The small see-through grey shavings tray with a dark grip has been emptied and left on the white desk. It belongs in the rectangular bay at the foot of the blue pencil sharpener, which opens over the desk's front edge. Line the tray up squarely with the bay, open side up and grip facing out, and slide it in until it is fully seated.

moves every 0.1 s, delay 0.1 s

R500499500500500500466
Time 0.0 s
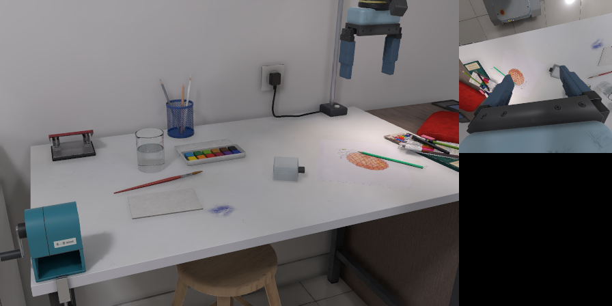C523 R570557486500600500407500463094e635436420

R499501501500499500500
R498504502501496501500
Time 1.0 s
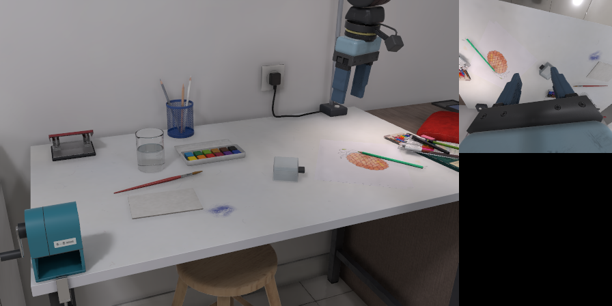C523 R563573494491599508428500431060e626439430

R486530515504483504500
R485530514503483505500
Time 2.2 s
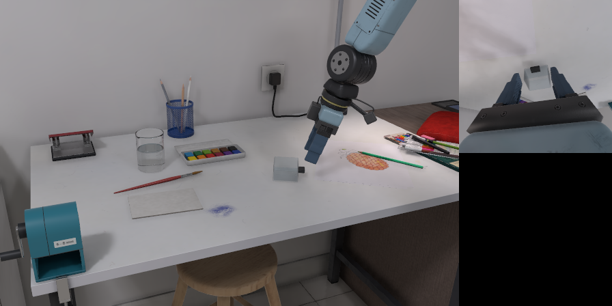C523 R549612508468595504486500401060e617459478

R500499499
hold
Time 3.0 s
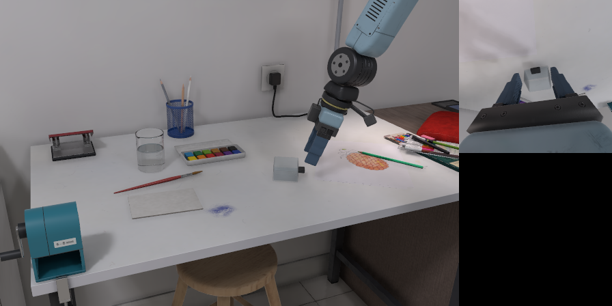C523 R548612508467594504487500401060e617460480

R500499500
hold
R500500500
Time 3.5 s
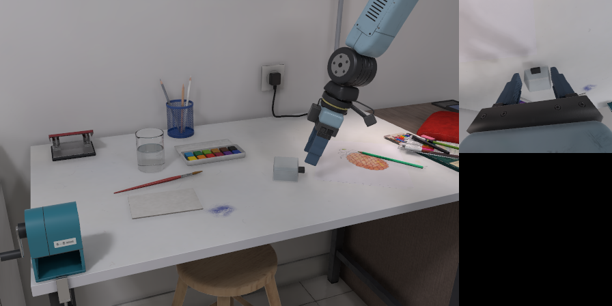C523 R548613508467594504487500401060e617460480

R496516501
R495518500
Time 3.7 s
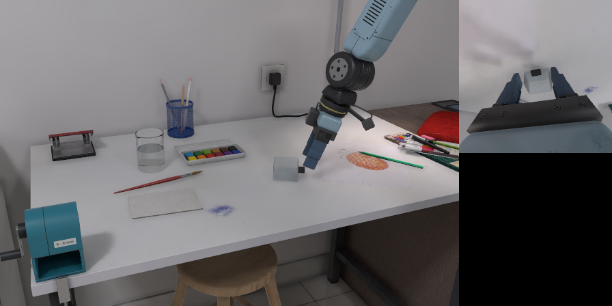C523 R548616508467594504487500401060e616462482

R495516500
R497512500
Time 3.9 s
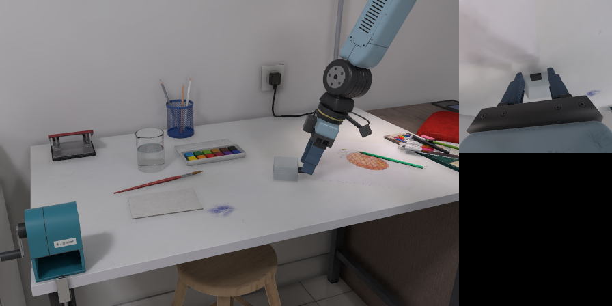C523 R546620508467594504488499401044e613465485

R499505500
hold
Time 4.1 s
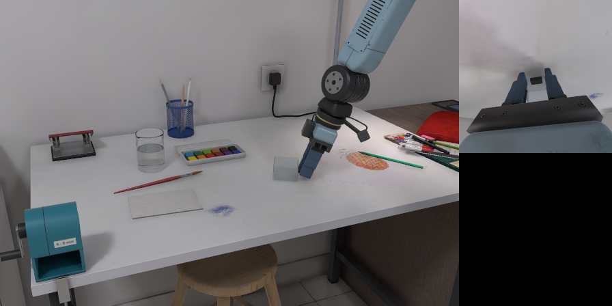C523 R546623508468595504488500401038e612467486

R500498500501500500475
hold
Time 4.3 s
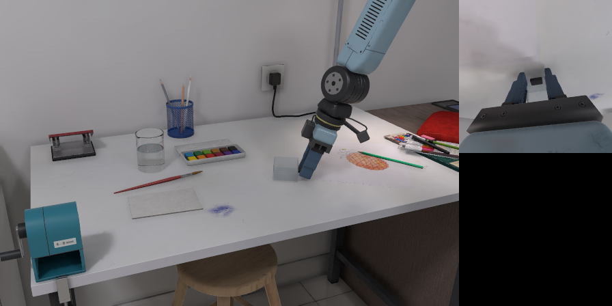C523 R546623508467594504488500401038e611468487

R500499499
hold
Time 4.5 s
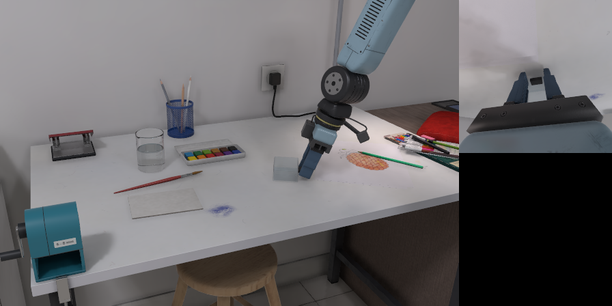C523 R546623508467594504488500401029e611467486

hold
hold
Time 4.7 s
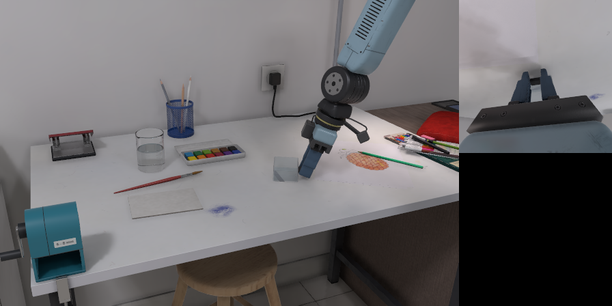C523 R546623508467594504488500401023e611467486

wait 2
R499491498500501500500
R497483496500502500500
R493474490500505500500
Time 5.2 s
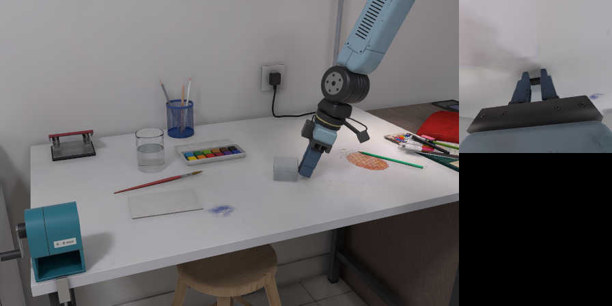C523 R546622508468594505487500401023e611467485

R489470484500507500500
R482473473500509499500
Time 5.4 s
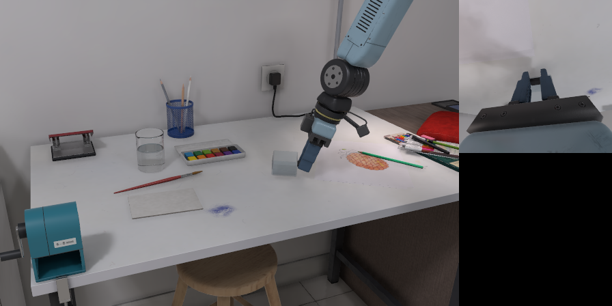C523 R544617507468594506484500401023e611463480

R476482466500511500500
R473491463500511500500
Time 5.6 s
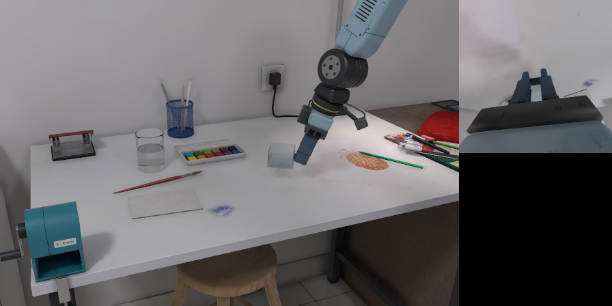C523 R541611501468595508477500403023e607458471

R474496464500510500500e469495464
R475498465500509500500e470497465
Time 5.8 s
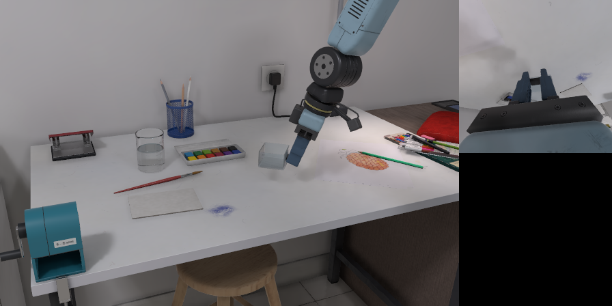C523 R537609495469595510471500404023e601456462

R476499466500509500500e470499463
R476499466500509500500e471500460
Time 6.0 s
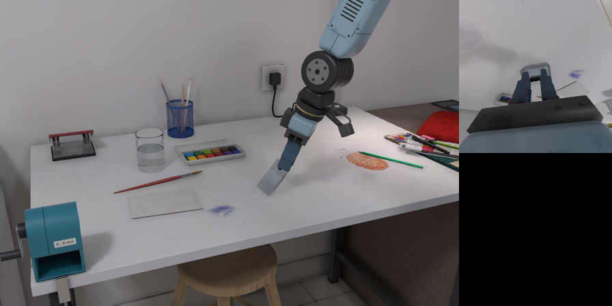C523 R530609486470595512463500407023e594455454

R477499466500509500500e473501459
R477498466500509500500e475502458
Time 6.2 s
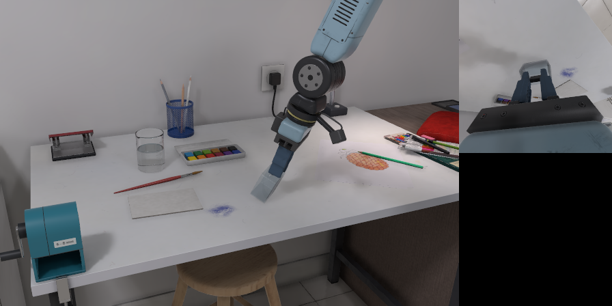C523 R525609478471595514457500410023e588455446

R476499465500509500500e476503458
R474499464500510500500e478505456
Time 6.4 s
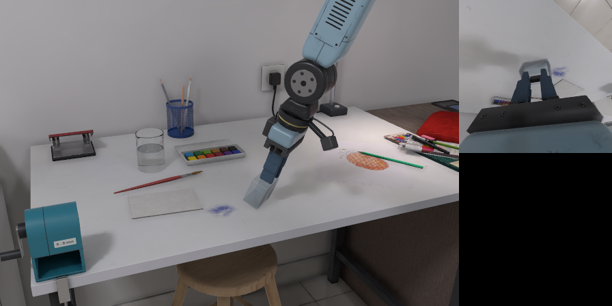C523 R520609471472595516451500413023e583455437

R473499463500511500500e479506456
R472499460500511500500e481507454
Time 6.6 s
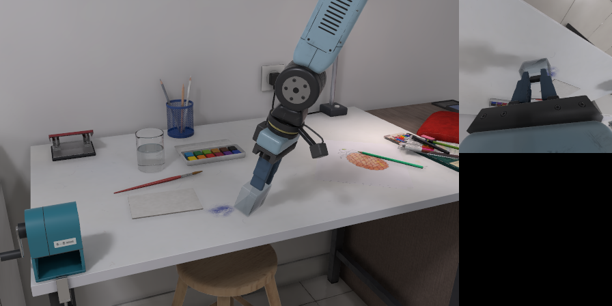C523 R516609465473595517446500416023e579456427

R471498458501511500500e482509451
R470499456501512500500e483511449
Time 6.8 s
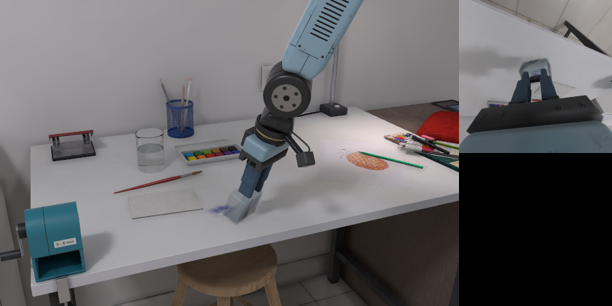C523 R510609457474595519439500420023e575458417

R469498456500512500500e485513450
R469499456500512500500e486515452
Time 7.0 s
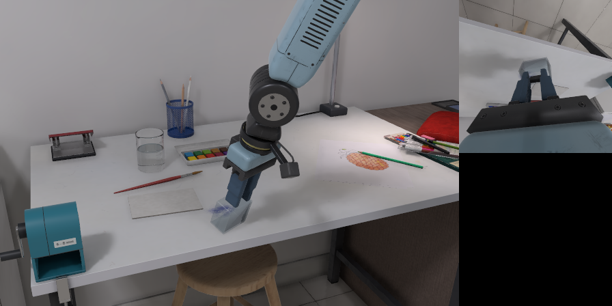C523 R502609445477595523431501427023e571460407

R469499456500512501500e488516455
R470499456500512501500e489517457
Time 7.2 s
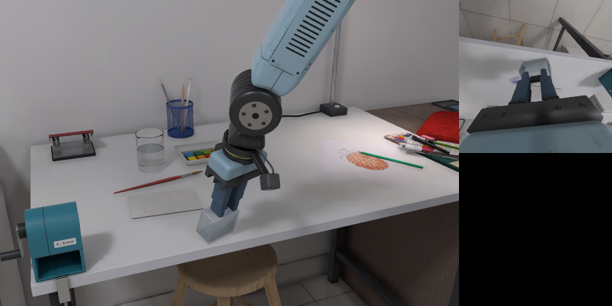C523 R496609436479595525425501434023e568463396

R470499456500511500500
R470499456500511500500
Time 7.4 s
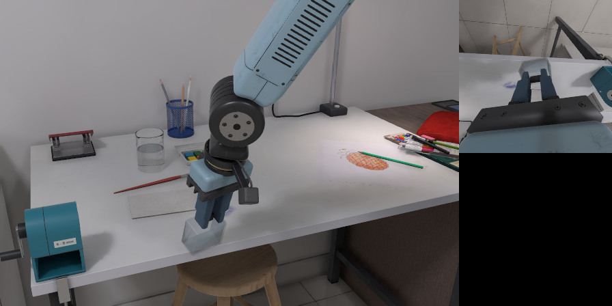C523 R489609426481595526419500441023e566467387

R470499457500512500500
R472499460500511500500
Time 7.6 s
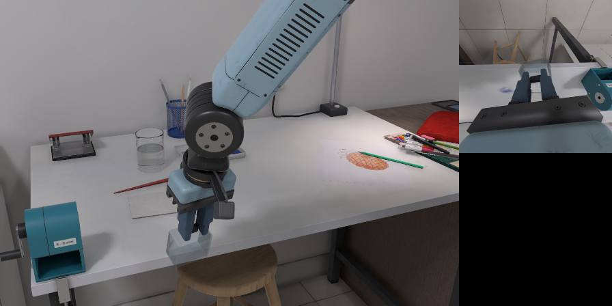C523 R483609417484595528415501448023e564471379

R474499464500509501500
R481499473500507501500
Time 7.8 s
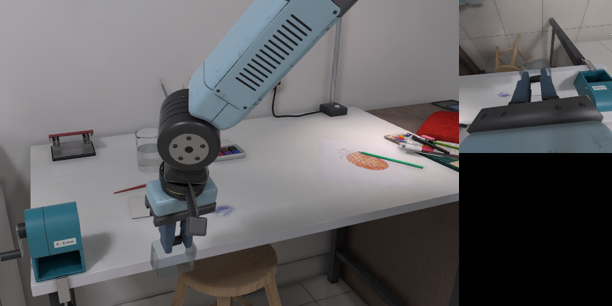C523 R477609408486595529410501455023e562475372

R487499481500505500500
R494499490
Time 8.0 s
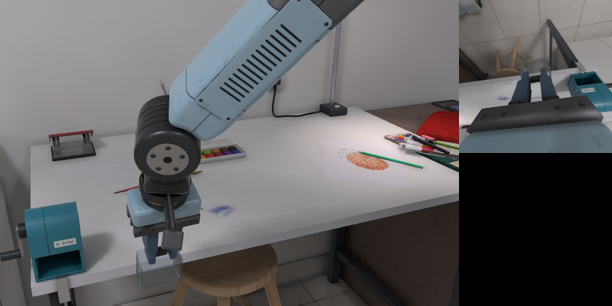C523 R473609402487594530408500461023e561479367

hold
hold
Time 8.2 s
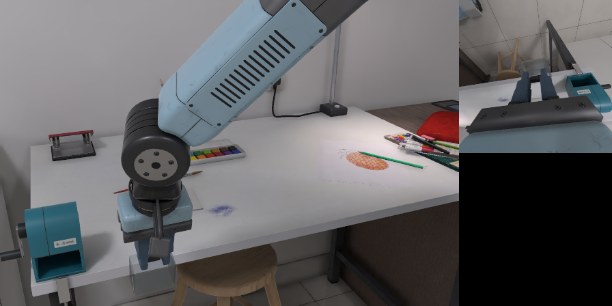C523 R471609399488595530407501463023e561480366

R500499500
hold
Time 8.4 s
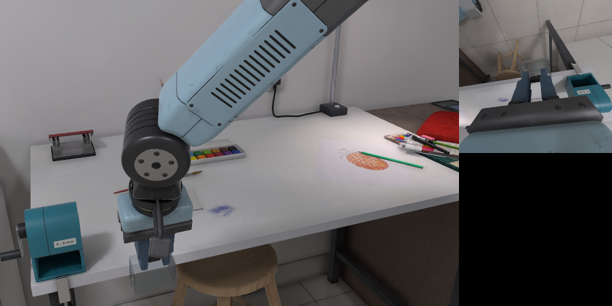C523 R471609399488595530407500463023e561480366

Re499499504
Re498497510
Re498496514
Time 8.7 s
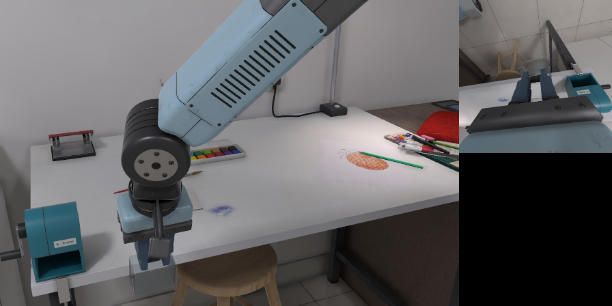C523 R471609399488595530407500462023e560480366

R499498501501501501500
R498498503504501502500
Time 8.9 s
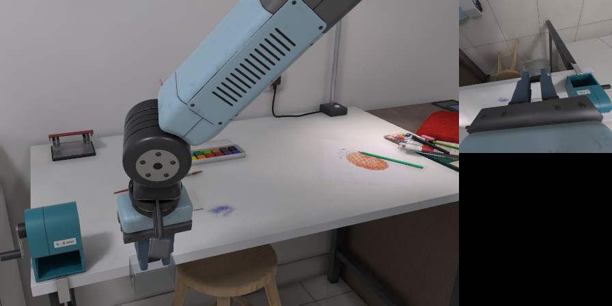C523 R471609399488595530407500462023e560479369

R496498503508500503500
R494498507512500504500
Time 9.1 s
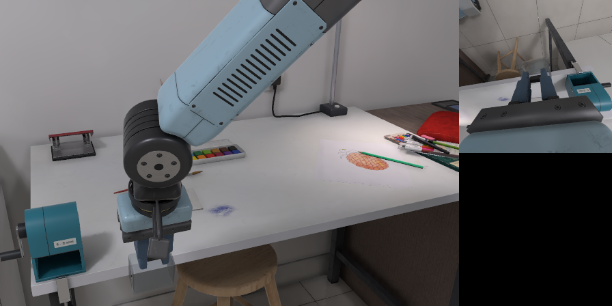C523 R471609400487594533407500463023e560480368

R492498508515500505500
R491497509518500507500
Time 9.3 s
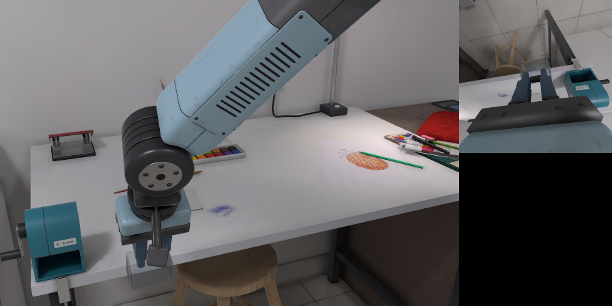C523 R469609401485590540407500463023e561482362

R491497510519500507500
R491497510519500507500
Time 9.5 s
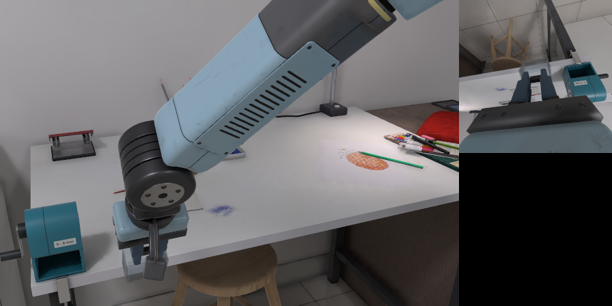C523 R467608403480584551407501463023e562488352

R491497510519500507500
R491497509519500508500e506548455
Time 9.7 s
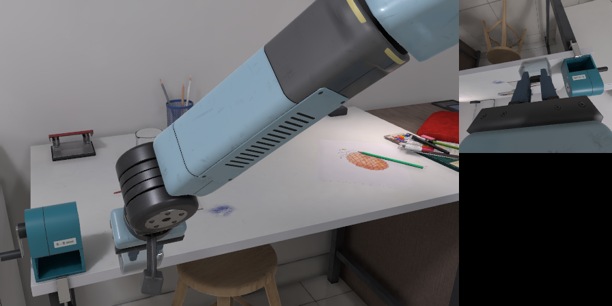C523 R465608405476575562407501464023e563496342

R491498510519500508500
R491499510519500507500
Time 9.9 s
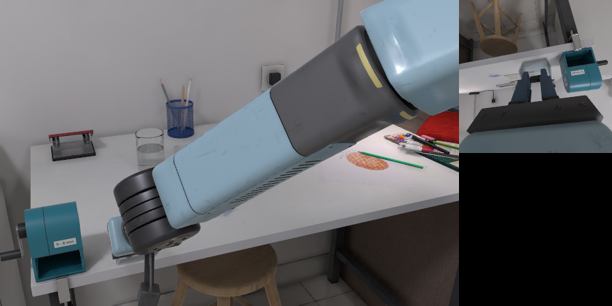C523 R463608407472565571407500464023e564506332

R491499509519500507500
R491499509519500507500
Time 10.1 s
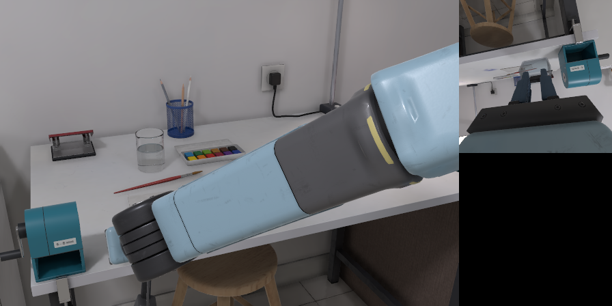C523 R462608409470556577407500464023e565518324

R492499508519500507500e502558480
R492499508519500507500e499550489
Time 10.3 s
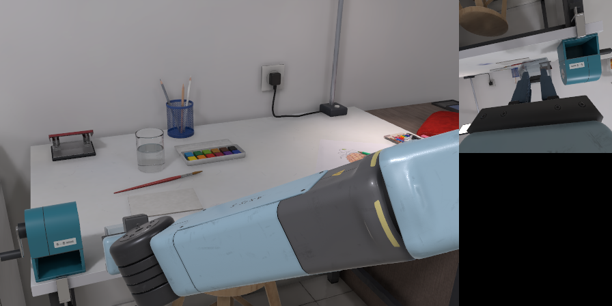C523 R459608411467540586407500464023e566531318

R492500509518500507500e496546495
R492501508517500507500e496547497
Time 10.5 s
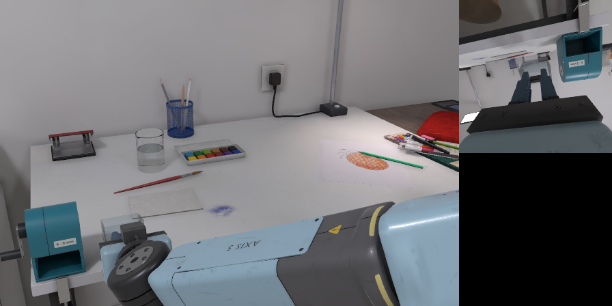C523 R457607413465526590407500464023e566542315

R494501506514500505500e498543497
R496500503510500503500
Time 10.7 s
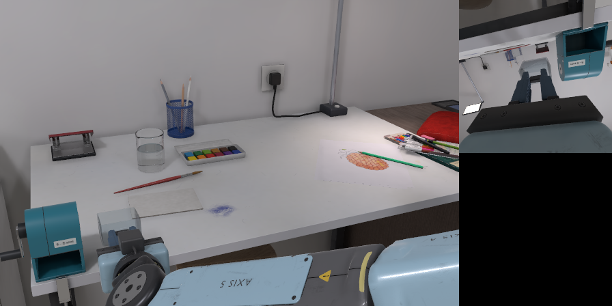C523 R456608415464512593407500464023e565551315

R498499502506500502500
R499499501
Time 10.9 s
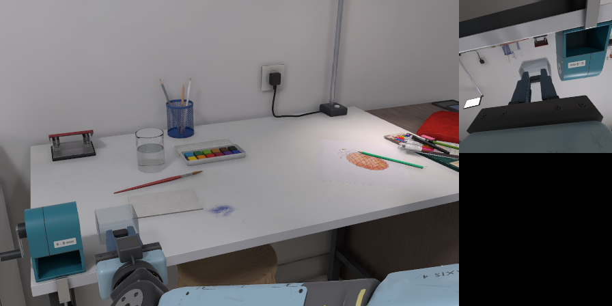C523 R455608415464504593407500464023e565559314

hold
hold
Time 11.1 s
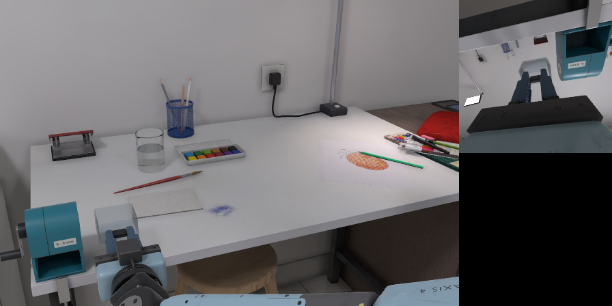C523 R454608416464502593407500464023e565561314

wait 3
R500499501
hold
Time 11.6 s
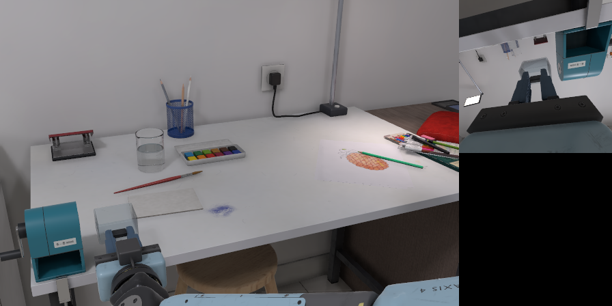C523 R454608416464502593407500464023e565561314

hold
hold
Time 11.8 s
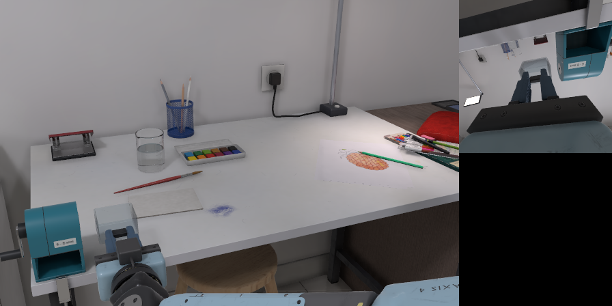C523 R454608416464502593407500464023e565561314

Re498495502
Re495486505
